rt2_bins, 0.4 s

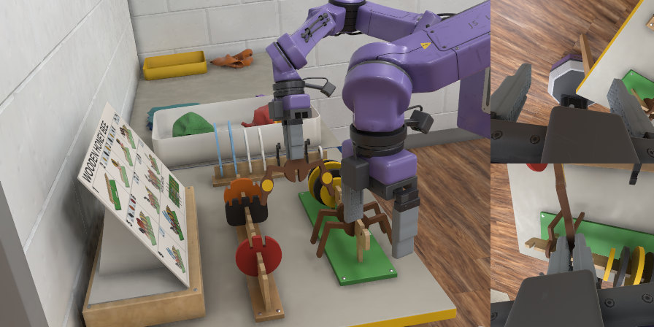R 486 -263 225, 16 33 -93, -3 -94 -34, 8. L 590 140 288, 0 0 -100, 0 -100 0, 94. Base. Camera 982 625 688, -36 -83 -42, -90 43 -10

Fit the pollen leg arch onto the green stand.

0 83 139 131 87 150 93 255 128 128 128 128 128 128 0 128 128 128
